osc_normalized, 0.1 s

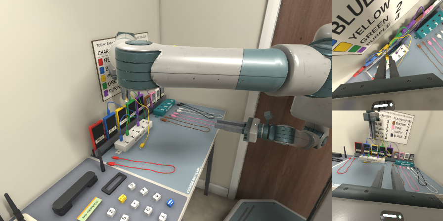R 371 134 113, 96 28 -10, 28 -96 1, 26. L 720 397 228, 28 -5 -96, -24 -97 -2, 11. Base. Camera 7 814 569, 64 -61 -46, -69 -72 -1

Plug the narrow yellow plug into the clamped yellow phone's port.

[0.000, 0.000, 0.000, 0.000, 0.000, 0.000, 0.60, 0.028, 0.002, -0.010, 0.002, -0.139, 0.167, 1.00, 0.000, 0.000, 0.000]
